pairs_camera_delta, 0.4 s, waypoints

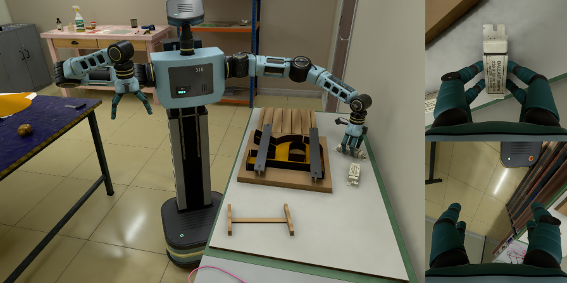R -299 -111 1162, 3 86 50, 97 -15 20, 112, tips 19 -66 131, 19 66 131, -19 66 131, -19 -66 131. L 618 33 1408, 3 86 50, 69 -38 61, 30, tips 19 22 131, 19 -24 131, -19 -24 131, -19 22 131. Base. Camera 794, -3 -86 -50

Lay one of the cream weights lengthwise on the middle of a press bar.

R: position x=+0 y=+0 z=+0 rotation rx=+0.1 ry=+0.0 rz=-0.1 ring ring_x=+0 ring_y=+0 ring_z=+0 | L: position x=+0 y=-8 z=-5 grip=-15 thumb thumb_x=+0 thumb_y=-31 thumb_z=-15 index index_x=+0 index_y=+45 index_z=-28 middle middle_x=+0 middle_y=+44 middle_z=-27 ring ring_x=+0 ring_y=-42 ring_z=-26 | base forward=+0 left=+0 turn_left=+0.0
